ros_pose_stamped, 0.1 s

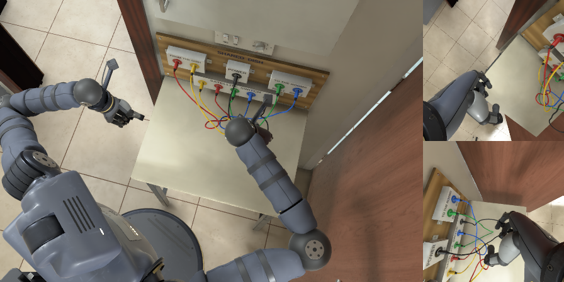R 570 -74 285, 34 56 -76, 21 -83 -52, 26, tips 16 18 106, 16 75 108, 6 43 74, -10 40 66, -21 39 60. L 386 208 237, 29 -76 -58, 0 -61 79, 25, tips 16 -19 107, 17 -75 107, 7 -44 74, -10 -41 66, -22 -39 59. Base. Camera 181 -246 1368, 24 20 -95, 64 -77 0
right_pose: {position: {x: 0.5699, y: -0.0740, z: 0.2854}, orientation: {x: -0.936, y: -0.051, z: -0.199, w: 0.287}}
right_gripper: {position: 0.0260}
right_thumb: {thumb_x: 0.0164, thumb_y: 0.0184, thumb_z: 0.1063}
right_index: {index_x: 0.0165, index_y: 0.0754, index_z: 0.1076}
right_middle: {middle_x: 0.0060, middle_y: 0.0435, middle_z: 0.0741}
right_ring: {ring_x: -0.0095, ring_y: 0.0402, ring_z: 0.0657}
right_little: {little_x: -0.0213, little_y: 0.0390, little_z: 0.0596}
left_pose: {position: {x: 0.3855, y: 0.2079, z: 0.2369}, orientation: {x: 0.887, y: 0.066, z: 0.131, w: 0.437}}
left_gripper: {position: 0.0253}
left_thumb: {thumb_x: 0.0161, thumb_y: -0.0189, thumb_z: 0.1068}
left_index: {index_x: 0.0167, index_y: -0.0747, index_z: 0.1073}
left_middle: {middle_x: 0.0066, middle_y: -0.0436, middle_z: 0.0741}
left_ring: {ring_x: -0.0098, ring_y: -0.0406, ring_z: 0.0658}
left_little: {little_x: -0.0215, little_y: -0.0391, little_z: 0.0593}
base: {forward: 0.0000, left: 0.0000, turn_left: 0.000}

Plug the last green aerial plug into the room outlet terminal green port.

right_pose: {position: {x: 0.5605, y: -0.0870, z: 0.2906}, orientation: {x: -0.937, y: -0.051, z: -0.196, w: 0.286}}
right_gripper: {position: 0.0261}
right_thumb: {thumb_x: 0.0155, thumb_y: 0.0190, thumb_z: 0.1062}
right_index: {index_x: 0.0165, index_y: 0.0755, index_z: 0.1076}
right_middle: {middle_x: 0.0063, middle_y: 0.0434, middle_z: 0.0743}
right_ring: {ring_x: -0.0095, ring_y: 0.0401, ring_z: 0.0657}
right_little: {little_x: -0.0207, little_y: 0.0391, little_z: 0.0589}
left_pose: {position: {x: 0.3776, y: 0.2079, z: 0.2421}, orientation: {x: 0.887, y: 0.065, z: 0.130, w: 0.438}}
left_gripper: {position: 0.0254}
left_thumb: {thumb_x: 0.0160, thumb_y: -0.0188, thumb_z: 0.1068}
left_index: {index_x: 0.0167, index_y: -0.0748, index_z: 0.1072}
left_ring: {ring_x: -0.0098, ring_y: -0.0408, ring_z: 0.0652}
left_little: {little_x: -0.0210, little_y: -0.0397, little_z: 0.0588}
base: {forward: 0.0002, left: 0.0000, turn_left: 0.000}
